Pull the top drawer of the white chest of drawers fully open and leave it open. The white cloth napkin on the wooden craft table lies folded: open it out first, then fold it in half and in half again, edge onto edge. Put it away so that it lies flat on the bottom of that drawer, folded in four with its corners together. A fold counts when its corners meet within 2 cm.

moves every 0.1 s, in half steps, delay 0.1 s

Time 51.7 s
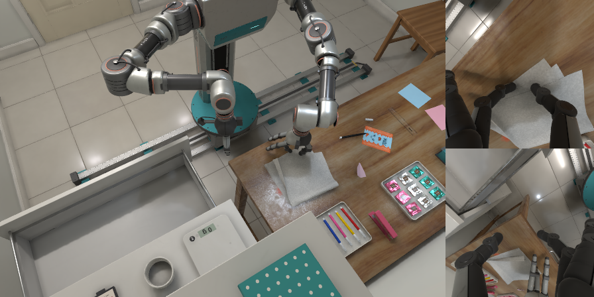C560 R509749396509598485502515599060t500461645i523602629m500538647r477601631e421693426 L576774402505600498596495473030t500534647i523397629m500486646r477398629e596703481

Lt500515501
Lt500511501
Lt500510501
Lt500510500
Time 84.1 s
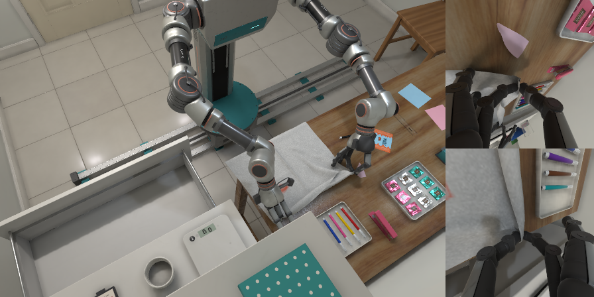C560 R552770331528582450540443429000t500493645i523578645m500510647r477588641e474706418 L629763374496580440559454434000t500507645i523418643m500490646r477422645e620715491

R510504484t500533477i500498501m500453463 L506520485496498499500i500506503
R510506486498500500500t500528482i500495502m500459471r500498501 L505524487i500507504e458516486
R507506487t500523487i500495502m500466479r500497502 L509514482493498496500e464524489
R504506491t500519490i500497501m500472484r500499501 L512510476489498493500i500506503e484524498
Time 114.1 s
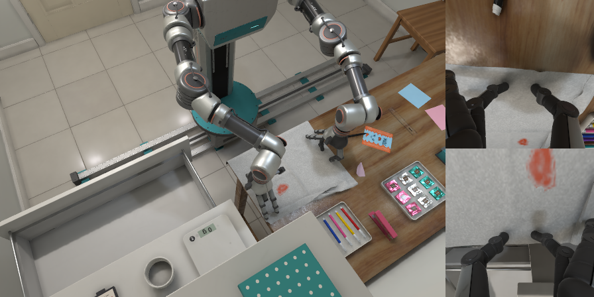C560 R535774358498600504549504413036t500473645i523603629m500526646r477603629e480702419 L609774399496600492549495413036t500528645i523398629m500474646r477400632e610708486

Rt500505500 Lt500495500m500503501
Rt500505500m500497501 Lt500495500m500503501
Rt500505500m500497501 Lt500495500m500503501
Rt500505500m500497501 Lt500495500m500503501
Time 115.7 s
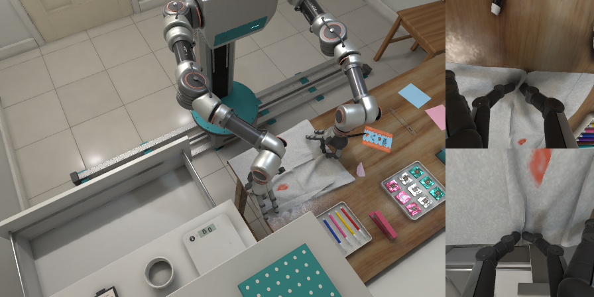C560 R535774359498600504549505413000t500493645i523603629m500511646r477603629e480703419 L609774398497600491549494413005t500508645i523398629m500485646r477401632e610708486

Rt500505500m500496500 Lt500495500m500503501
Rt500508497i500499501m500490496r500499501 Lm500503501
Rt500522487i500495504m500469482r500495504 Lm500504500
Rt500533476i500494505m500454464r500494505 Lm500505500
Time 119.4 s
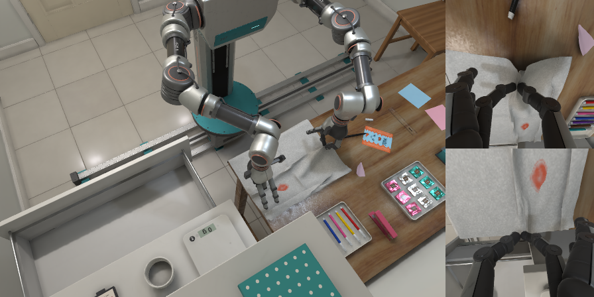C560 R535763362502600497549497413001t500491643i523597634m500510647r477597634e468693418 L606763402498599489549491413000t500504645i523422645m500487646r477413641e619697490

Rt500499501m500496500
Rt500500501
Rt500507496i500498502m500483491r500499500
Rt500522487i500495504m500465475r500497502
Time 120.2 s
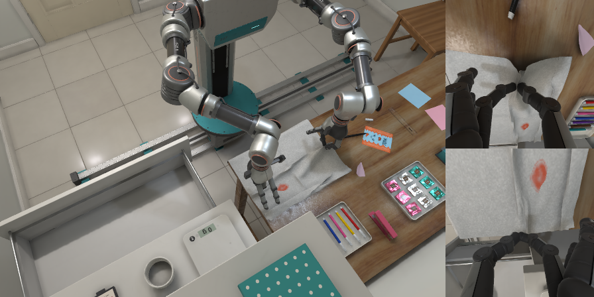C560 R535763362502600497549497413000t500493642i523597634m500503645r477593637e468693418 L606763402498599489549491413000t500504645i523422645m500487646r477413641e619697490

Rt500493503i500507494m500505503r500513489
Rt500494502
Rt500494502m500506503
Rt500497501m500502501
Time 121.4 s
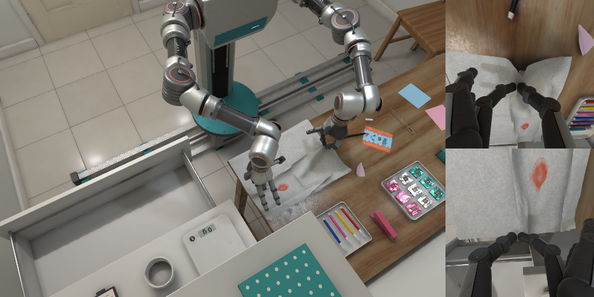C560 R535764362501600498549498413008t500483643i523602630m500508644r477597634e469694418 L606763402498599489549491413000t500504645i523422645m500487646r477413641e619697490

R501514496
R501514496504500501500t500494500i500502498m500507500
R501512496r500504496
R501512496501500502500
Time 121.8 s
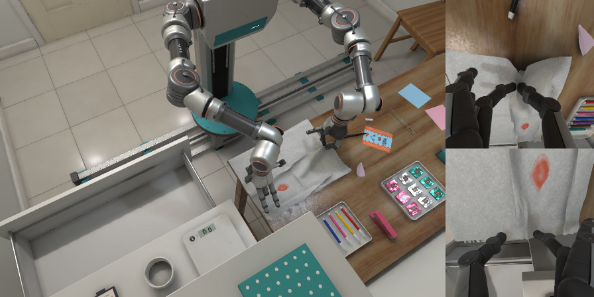C560 R536767361500600501549501413047t500467645i523601631m500531647r477599632e472697418 L606763402498599489549491413000t500504645i523422645m500487646r477413641e619697490

R501512496501500502500t500501500m500499500r500504497
R500510498
R500510498502500500500
R500510498504500501500
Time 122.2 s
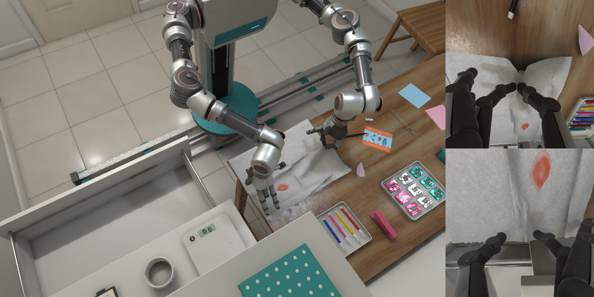C560 R536770360499600502549502413046t500467645i523601631m500531647r477602630e475698418 L606763402498599489549491413000t500504645i523422645m500487646r477413641e619697490

R500508498
R500506498501500502500
R502506499
R502508499
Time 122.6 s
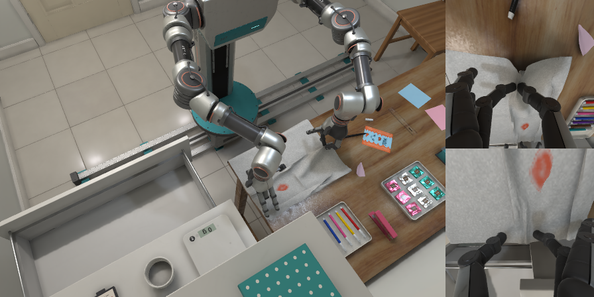C560 R536771360498600504549505413045t500468645i523601631m500531647r477603629e477700418 L606763402498599489549491413000t500504645i523422645m500487646r477413641e619697490

R500512498
R498516500
R498516500
R500514502
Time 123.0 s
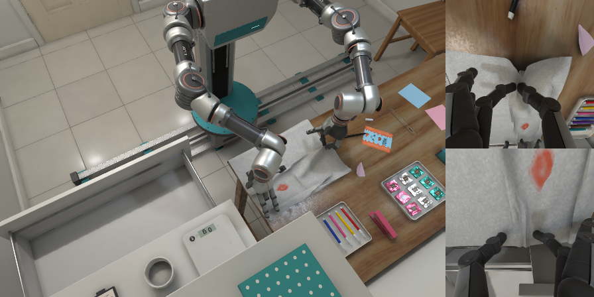C560 R536774360498600504549504413045t500468645i523601631m500530646r477603629e478702418 L606763402498599489549491413000t500504645i523422645m500487646r477413641e619697490

R500514502502500500500
Rm500501501
hold
hold
hold
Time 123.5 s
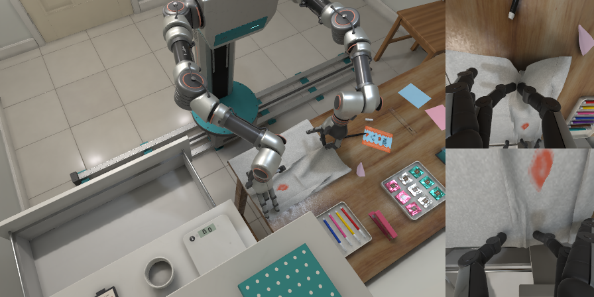C560 R536774360498600503549503413045t500468645i523601631m500531646r477603629e478702418 L606763402498599489549491413000t500504645i523422645m500487646r477413641e619697490

Rm500501502
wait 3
Rm500502502
Rt500501500i500502498m500500502
Rt500505500m500496501
hold
hold
R498514501t500505500m500496500
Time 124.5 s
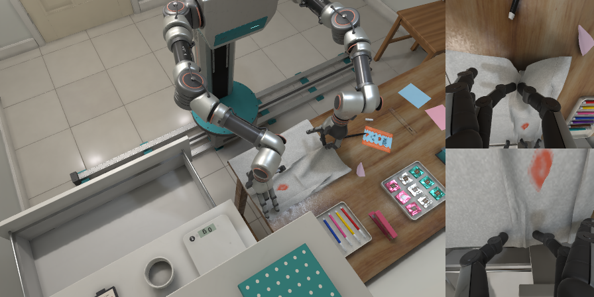C560 R536774360499600503549503413040t500471645i523600631m500529646r477603629e478702418 L606763402498599489549491413000t500504645i523422645m500487646r477413641e619697490

hold
Rt500504500m500501501
Rt500504500
Rt500504500
Rt500504500
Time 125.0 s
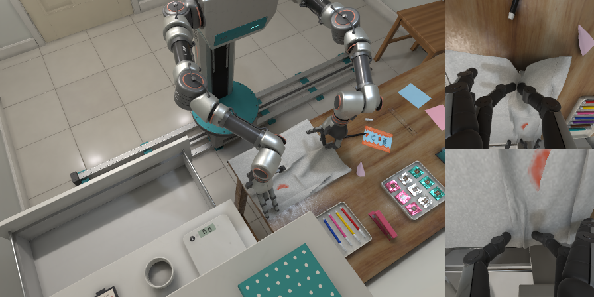C560 R536774360498600503549503413034t500476645i523600631m500528645r477603629e478702418 L606763402498599489549491413000t500504645i523422645m500487646r477413641e619697490

Rt500504500
Rt500504500
Rt500504500
Rt500504500
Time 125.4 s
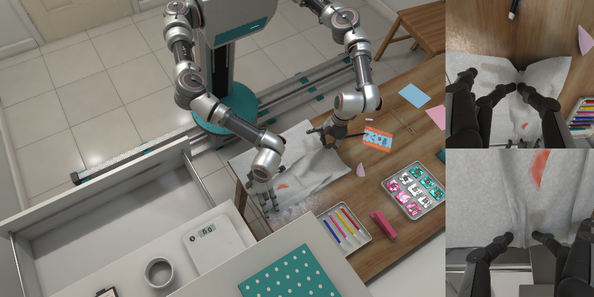C560 R536774360498600503549504413030t500480645i523600631m500528645r477603629e478702418 L606763402498599489549491413000t500504645i523422645m500487646r477413641e619697490

Rt500504500
Rt500504500
Rt500504500
Rt500504500
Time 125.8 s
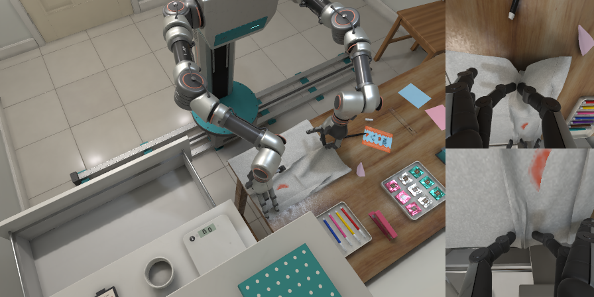C560 R536774360498600503549504413026t500485645i523600631m500528645r477603629e478702418 L606763402498599489549491413000t500504645i523422645m500487646r477413641e619697490

Rt500504500
Rt500504500
Rt500504500
Rt500504500
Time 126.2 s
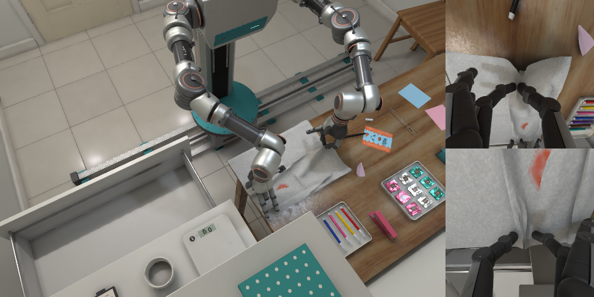C560 R536774360498600503549504413022t500489645i523600631m500528645r477603629e478702418 L606763402498599489549491413000t500504645i523422645m500487646r477413641e619697490

Rt500504500
Rt500504500
Rt500504500
Rt500504500
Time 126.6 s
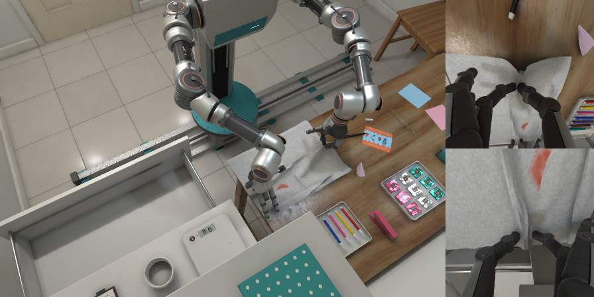C560 R536774360498600503549504413019t500492644i523600631m500529645r477603629e478702418 L606763402498599489549491413000t500504645i523422645m500487646r477413641e619697490

Rt500504500
Rt500504500
Rt500509496i500501499m500485497r500498502
Rt500521487i500498501m500464486r500494505
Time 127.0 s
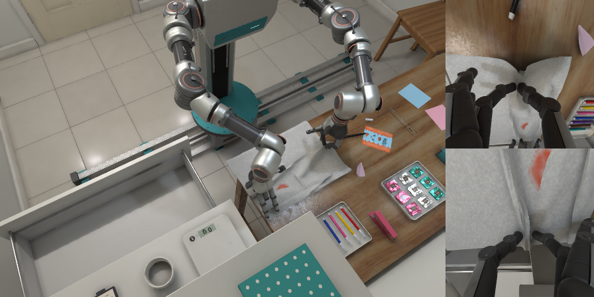C560 R536774360498600503549504413014t500497644i523601631m500529645r477603629e478702418 L606763402498599489549491413000t500504645i523422645m500487646r477413641e619697490

Rt500530476i500495504m500450471
Rt500528478i500494505m500457473r500494505
Ri500495504r500494505
Rt500527479i500496503r500494505
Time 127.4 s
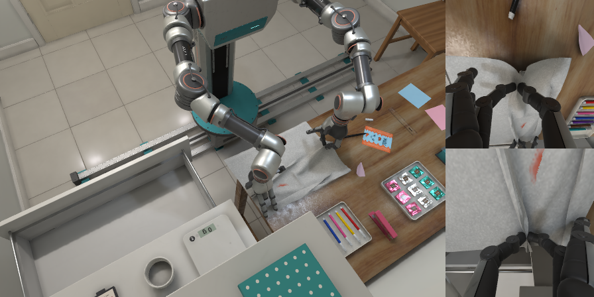C560 R536775360498600504549505413000t500503641i523593637m500519643r477597634e478702418 L606763402498599489549491413000t500504645i523422645m500487646r477413641e619697490

Rr500493505
Ri500497502r500493505
hold
Rr500496503
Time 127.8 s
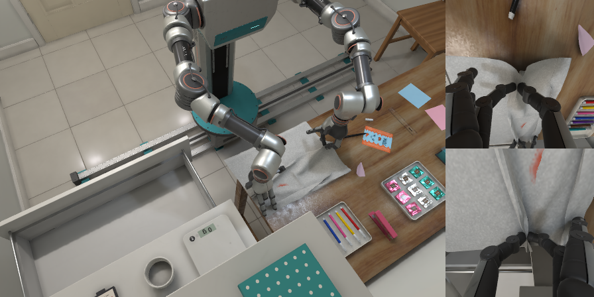C560 R536775360498600504549505413000t500503641i523590639m500519643r477590639e478702418 L606763402498599489549491413000t500504645i523422645m500487646r477413641e619697490

Rr500498501
Ri500498501r500499501
hold
Ri500498501
Ri500497502
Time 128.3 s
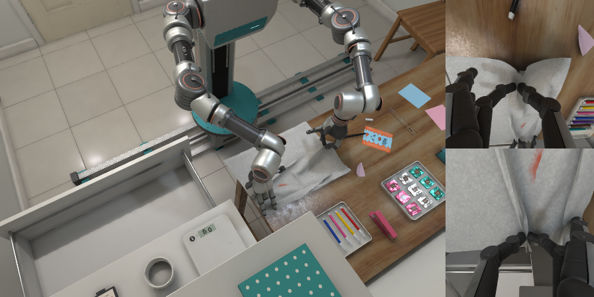C560 R536775360498600504549504413000t500503641i523588640m500519643r477589640e478702418 L606763402498599489549491413000t500504645i523422645m500487646r477413641e619697490

Ri500496502
hold
R500500502
R501488506498500500500i500495503
R500472510497500497500i500495503
R499458514495500497500i500495502e467462498
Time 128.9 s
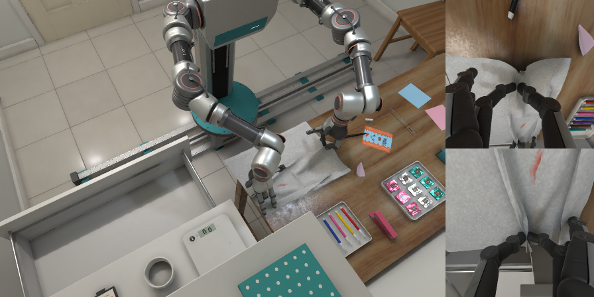C560 R536773361499600502549503413000t500502641i523584642m500519643r477588641e476701418 L606763401498599489549491413000t500504645i523422645m500487646r477413641e619697490

R500454516493500496500i500498501e463464499
R501458515493500496500i500498500e465472500
R500470510i500497501
R499486504i500497501
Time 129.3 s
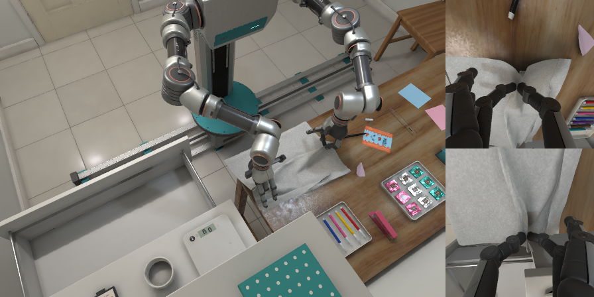C560 R536764364502600497549497413000t500502641i523580644m500519643r477588641e469694418 L606763402498599489549491413000t500504645i523422645m500487646r477413641e619697490

hold
hold
hold
hold
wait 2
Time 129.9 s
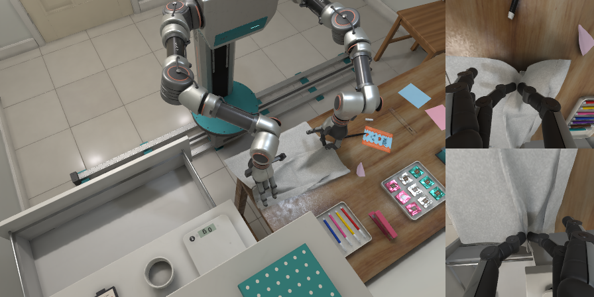C560 R536763364502600498549497413000t500502641i523578645m500519643r477588641e468693418 L606763402498599489549491413000t500504645i523422645m500487646r477413641e619696490

hold
hold
hold
hold
hold
hold
R500500500498500500500
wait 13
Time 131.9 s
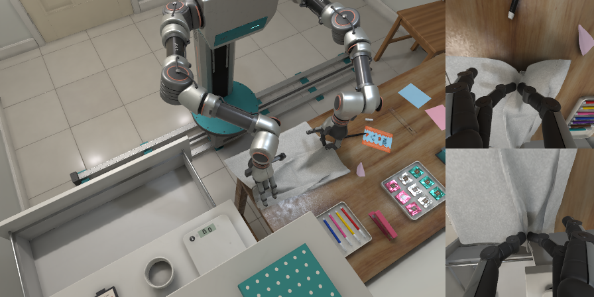C560 R536763364502600497549496413000t500502641i523578645m500519643r477588641e467693418 L606763402498599489549491413000t500504645i523422645m500487646r477413641e619697490

R496484509 L496484509
R491468520 L491468518500500498500
R486450532499500498500 L488450530501500496500e518448517
R483438537 L485438537503500497500
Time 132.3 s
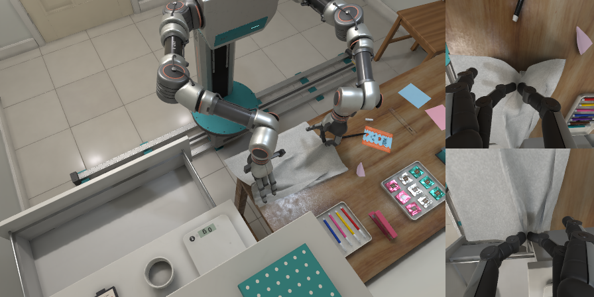C560 R535758367502600496549496413000t500502641i523578645m500519643r477588641e465691418 L605758404499599489549491413000t500504645i523422645m500487646r477413641e621693491

R480430540498500500500e456456510 L482430541503500497500
R481428545496500499500 L482426541503500497500
R480428549 L479426544503500497500
R477430550499500498500 L477430550503500497500
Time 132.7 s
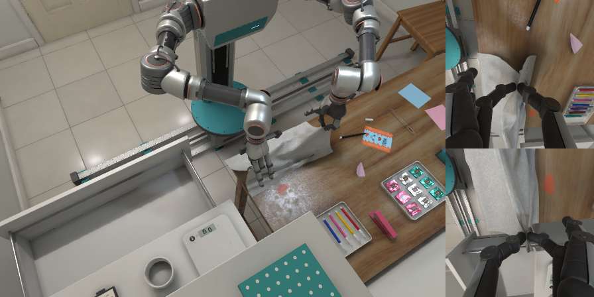C560 R531743376503600493549492413000t500502641i523578645m500519643r477587641e454682420 L601743413502599490549490413000t500504645i523422645m500487646r477413641e625680497

R474438555499500498500 L474438555
R470446563498500500500e448468520 L473446561502500499500
R469456568498500500500e447472522 L469456568500500498500
R468464572499500498500e445482521 L468464572499500498500
